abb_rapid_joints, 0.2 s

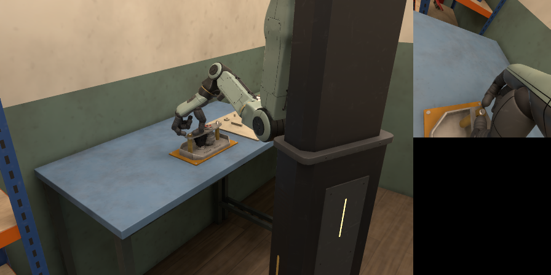R joints 0 0 110 35 -95 -63, 470 127 77, 0 0 -100, 32 95 0, 9, tips 22 36 129, 23 76 130, 8 52 89, -13 49 80. Torso joints 778. Base. Camera -642 552 593, 83 -37 -40, -42 -91 -2
MoveAbsJ [-0.5,-0.4,110.0,35.0,-94.7,-63.4], vmax, fine, tool0;
g_MoveTo 9.3;
Set_thumb [22.2,35.9,129.1];
Set_index [23.5,76.4,130.2];
Set_middle [8.3,52.2,88.9];
Set_ring [-13.3,48.8,79.7];
Set_torso [778.3];
Set_base [0.0,0.0,0.0];

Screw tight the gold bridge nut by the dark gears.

MoveAbsJ [-0.4,-0.4,109.9,35.0,-94.7,-63.3], vmax, fine, tool0;
g_MoveTo 8.8;
Set_thumb [22.2,36.0,129.2];
Set_index [23.4,76.4,130.7];
Set_middle [8.3,52.6,88.6];
Set_ring [-13.3,48.8,79.8];
